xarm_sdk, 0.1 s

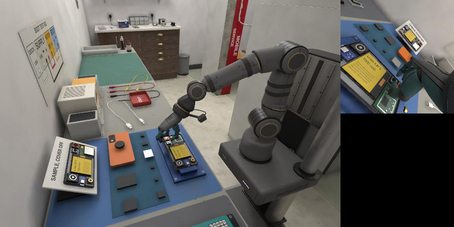R 451 -43 33, 0 0 -100, 100 2 0, 9, tips 15 24 90, 14 55 92, 5 37 57. Base. Camera 616 469 503, -27 -80 -54, -95 32 1
arm.set_servo_cartesian([450.6, -42.5, 33.2, 179.9, -0.2, 91.4])
arm.set_gripper_position(96)
arm.move_thumb(14.9, 24.3, 90.4)
arm.move_index(14.5, 54.9, 91.7)
arm.move_middle(5.4, 37.1, 57.3)
base.move(0.0, 0.0, 0.0)

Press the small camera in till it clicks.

arm.set_servo_cartesian([450.1, -42.1, 35.1, 179.9, -0.3, 91.4])
arm.set_gripper_position(91)
arm.move_thumb(14.9, 23.5, 90.5)
arm.move_index(14.5, 53.9, 91.7)
arm.move_middle(5.4, 36.1, 61.3)
base.move(0.0, -0.1, 0.0)
